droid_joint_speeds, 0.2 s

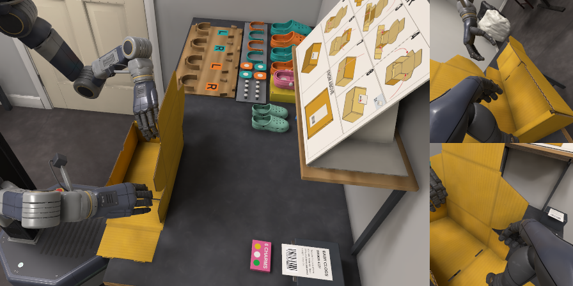R joints 20 25 4 99 46 -94 -20, 506 -203 898, 4 46 -89, 93 31 20, 62, tips 15 8 124, 21 85 125, 4 85 126, -12 86 122, -28 88 109. L joints 16 33 -24 98 50 -94 -66, 497 65 894, 32 -7 -94, -4 100 -9, 80, tips 15 1 125, 21 -96 126, 4 -91 126, -12 -93 122, -28 -96 106. Torso joints 531. Base. Camera 760 -646 1618, -6 68 -73, 99 12 2

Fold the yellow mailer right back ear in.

[0.14, 0.23, 0.24, -0.77, 0.27, 0.21, -0.04, 0.35, 0.000, 0.000, 0.000, 0.000, 0.000, 0.000, 0.000, 0.000, 0.000, 0.000, 0.000, 0.000, 0.000, 0.000, 0.000, -0.40, 0.36, -0.11, -0.75, 0.00, 0.06, 0.28, 0.11, 0.000, 0.000, 0.000, 0.000, 0.000, 0.000, 0.000, -0.008, -0.002, -0.002, -0.005, -0.002, 0.000, 0.000, 0.000, 0.000, 0.000, 0.000, 0.00]
